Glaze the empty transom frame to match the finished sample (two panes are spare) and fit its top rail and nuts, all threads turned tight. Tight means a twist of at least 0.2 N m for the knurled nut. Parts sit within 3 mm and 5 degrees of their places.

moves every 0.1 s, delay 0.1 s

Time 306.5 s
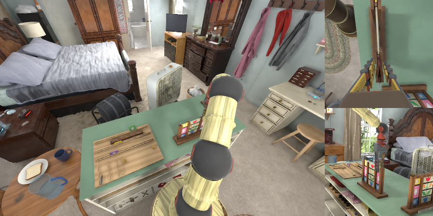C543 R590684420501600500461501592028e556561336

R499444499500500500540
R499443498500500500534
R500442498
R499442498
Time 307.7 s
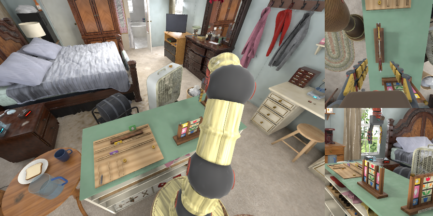C543 R573641412502600500461500592073e544542315

R455520474
R455520474500501501500
R455519474
R455520473
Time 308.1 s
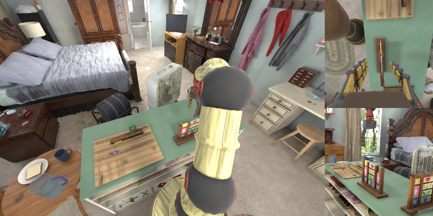C543 R554650402501600500462500592073e537539307

R454520474
R454520474
R455519474
R455520474500501501500
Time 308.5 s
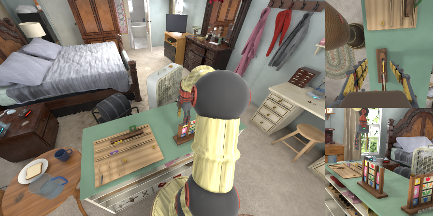C543 R534659391501600500462500592073e531538301

R455520474
R457518476
R473510484
R491503493
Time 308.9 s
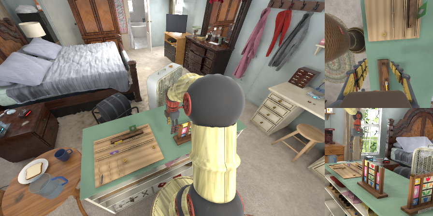C543 R516668382501600501462500593073e527538297

hold
hold
hold
hold
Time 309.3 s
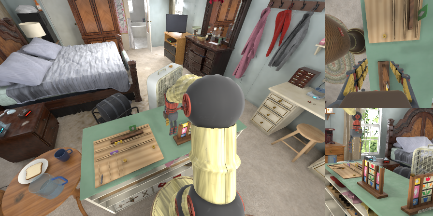C543 R515668381500600500462500593073e526538296

R500498500
hold
hold
hold
R482508489
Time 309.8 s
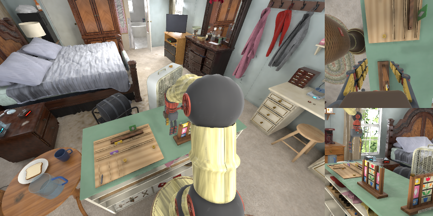C543 R516668382500600500462500593073e527538296

R463517479
R453521473500500499500
R453520473500501500500
R454520473
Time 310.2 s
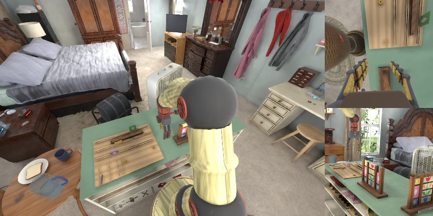C543 R503674375501600500463500593073e523539296

R455520474
R455520474
R455520474500500501500
R455521474
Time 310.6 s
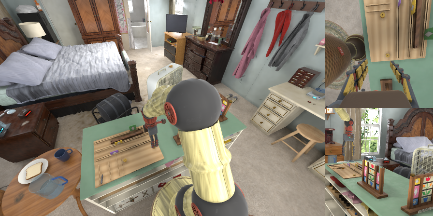C543 R483683365501600501463500593073e517541297

R455521474
R454520475
R454520475500501502500
R455521474
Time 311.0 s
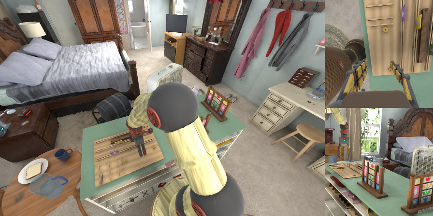C543 R464692355501600501464500593073e507544300

R456520475
R455520475
R455520475
R455520475
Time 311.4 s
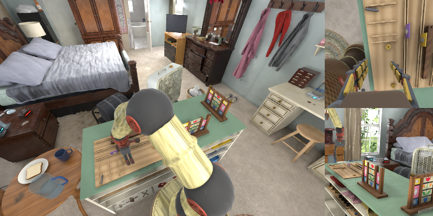C543 R444702344501600501464499593073e494550301

R456520475
R455520475500501501500
R455520475
R456520476
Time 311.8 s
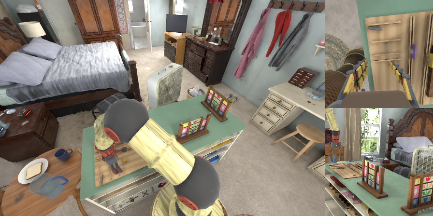C543 R425711334501600502465499594073e480558301

R459519477
R464516480
R471512484
R481507489
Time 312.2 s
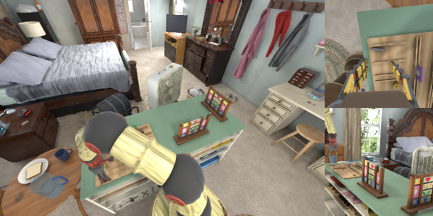C543 R408719325501600502465499594073e467566298

R489504493
R495500496
hold
R501498500
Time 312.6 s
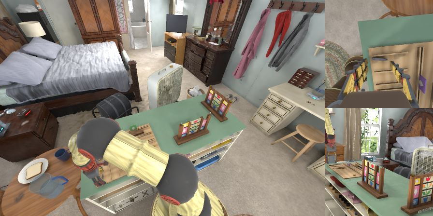C543 R402722321501600501465499594073e463570297

hold
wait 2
R502498500
hold
hold
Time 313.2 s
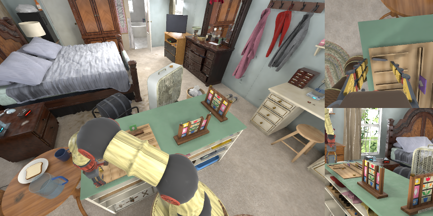C543 R402722321500600501465499594073e463569297

hold
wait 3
R501504501499501501500
R500509502
R500511502
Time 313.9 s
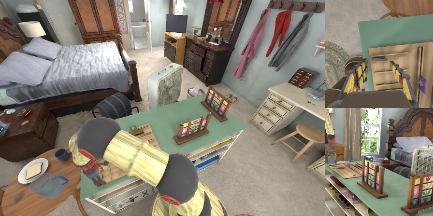C543 R402723322500600501466499594073e462570298

R499508501
R501508500
R502507499
R502504500
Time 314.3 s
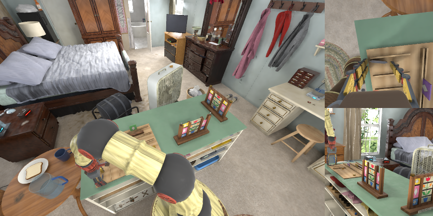C543 R401728322500600500466500594073e460573299

R501500500
hold
R501498500500500500460
R501498500500500500460
R501498500500500500460
hold
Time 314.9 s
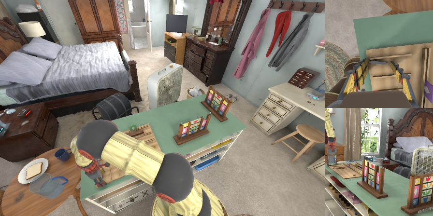C543 R401729322500600500466500594073e459574299

hold
R502498499500500500460
R502498499500500500460
R502499500500500500490
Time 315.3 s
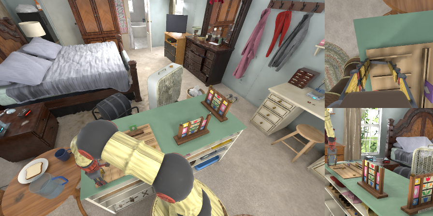C543 R401729322500600500466500594060e459574299

R501499500500500500490
R501499500500500500490
hold
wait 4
R505497502
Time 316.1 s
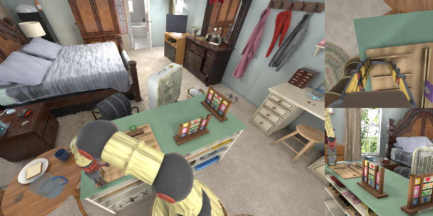C543 R401729322500600500466500594059e459574299

R508497503
R510498503
R509499503500500501514
R506499502
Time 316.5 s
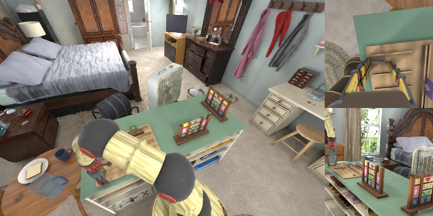C543 R404729323500600500466500594059e461573300

hold
R501498500
hold
hold
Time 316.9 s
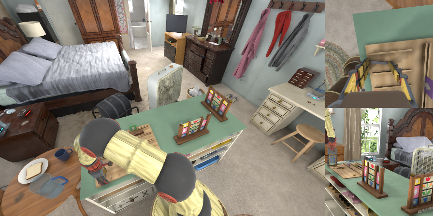C543 R405729323499600500466500594070e461573300

hold
hold
R502494500500500500460
R502489500500500500460
R501483500500498500460
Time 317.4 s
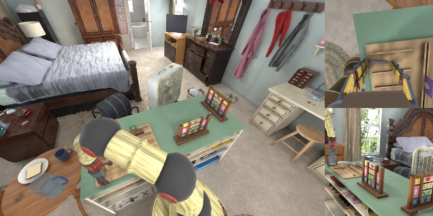C543 R405728323499600500466500594073e462573300

R501479499500494500500
R501479499500488500500
R501482499500482500460
R500488500500475500460
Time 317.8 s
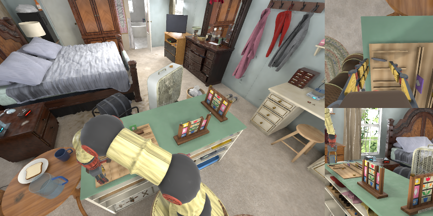C543 R405721323499600500454499589062e465568299

R500494500500469500462
R500500500500466499500
R500502499500465500500
R500502499500464500500
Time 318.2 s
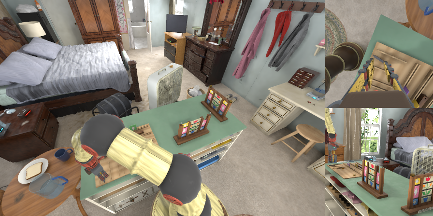C543 R404719323500600500420500559027e465567298

R501501499501464501500
R501501499501465501500
R501502499500467500500
R500502500500471500500
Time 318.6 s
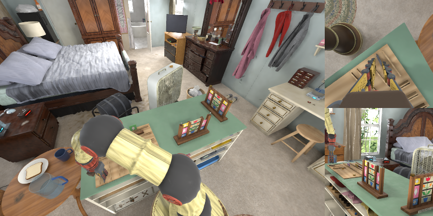C543 R404721323500600501401499511020e465568298

R500501500500477501500
R501499500500484501500
R501499500500490500500
R501498500500495500500
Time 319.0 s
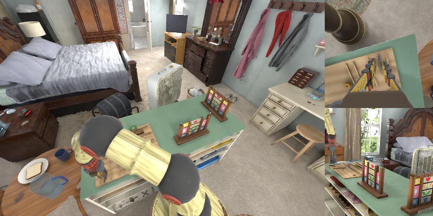C543 R404722323499600501402499481020e464569298

hold
hold
hold
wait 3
R501506500
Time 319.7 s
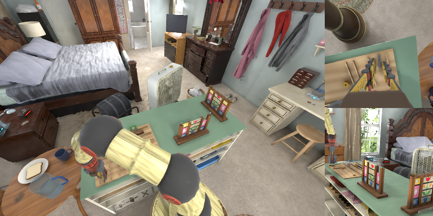C543 R403722323499600501402500478020e464569298

R500513499500501500500
R500517499
R501515500
R502508500501500500500
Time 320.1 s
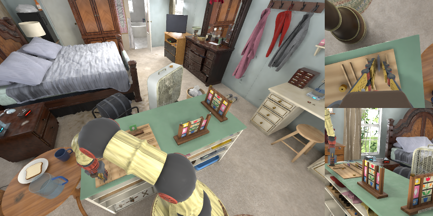C543 R403728323500600500402500479020e461572299

hold
hold
R502498500500500500480
R501499500
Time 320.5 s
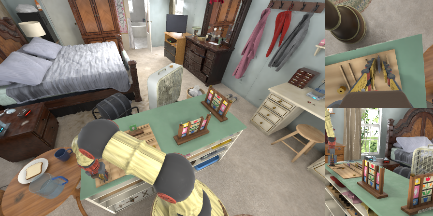C543 R403729323500600501402500479020e460573299

hold
hold
hold
hold
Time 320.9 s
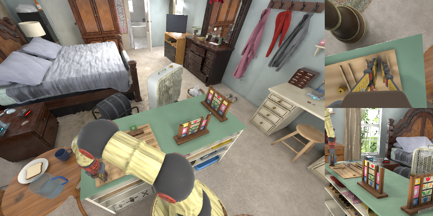C543 R403729323500600501402500479009e460574299

hold
hold
hold
hold
R501493500
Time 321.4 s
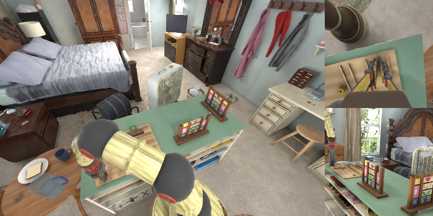C543 R403729323500600501402500479008e460574299

R502486500
R505478502
R511473504499502500500
R519468509499504500500
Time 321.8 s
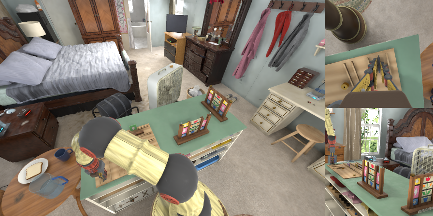C543 R404723323500600501402500479008e463570299

R528467513499505500500
R537471518499507499500
R544475522499509499500
R547478525499510499500
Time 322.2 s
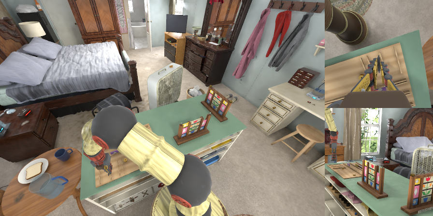C543 R416711330499600500401499488008e474560299

R549479525499510499500
R549480525499510499500
R549480525499510499500
R549479525500510498500
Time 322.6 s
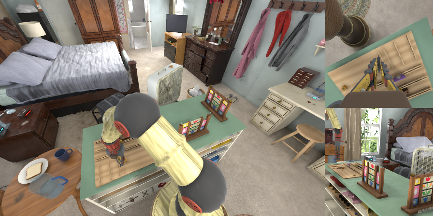C543 R436703340499600498400499503008e489552301

R549479525500510498500
R549479525499510499500
R550480525499510499500
R550480526499510499500
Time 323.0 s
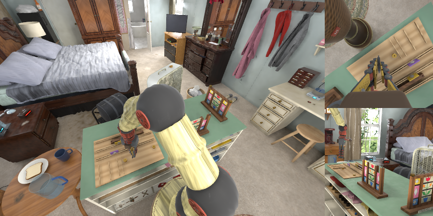C543 R456694351498600496402499518008e502546301

R549480526499510499500
R549479526499510499500
R549479525499510499500
R549479525500510499500
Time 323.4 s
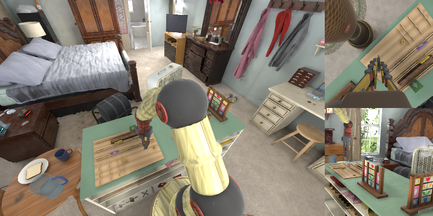C543 R477686362497600495405499532008e513542300

R549480525500510499500
R549480526499510499500
R549480526499510499500
R549479526499510499500
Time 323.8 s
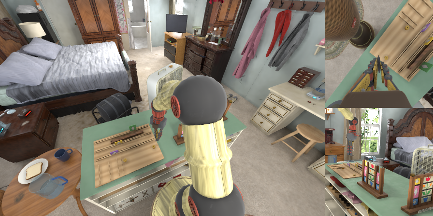C543 R497678372496600494411499546008e521540300

R549479526499511499500
R549480525499510499500
R549480526499510499500
R549482526499510499500
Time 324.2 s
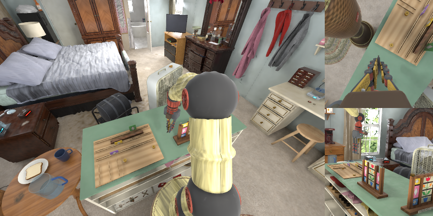C543 R518669383494600493419499559008e527539302

R550484526499510499500
R550486526500510500500
R550488526500511500500
R551490526500511500500
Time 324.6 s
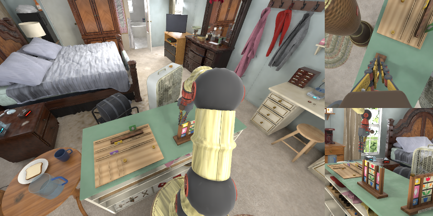C543 R539663394492599493429500570008e533540308

R551492527499511500500
R551492527499511500500
R550492527500510499500
R550492526500510499500
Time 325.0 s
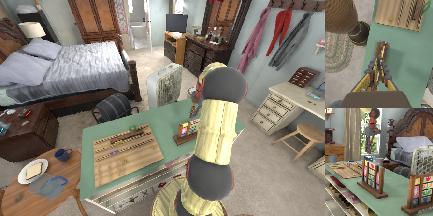C543 R560660405490599492441500581008e541544318

R550492525500510500500
R548496524500510501500
R543501522500509500500
R534511517500508500500
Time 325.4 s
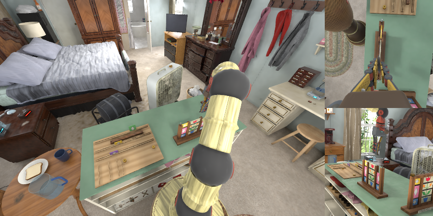C543 R581658416488599493453501588008e551551328

R525520512501506499500
R514527507501503499500
R507527502
R502523499
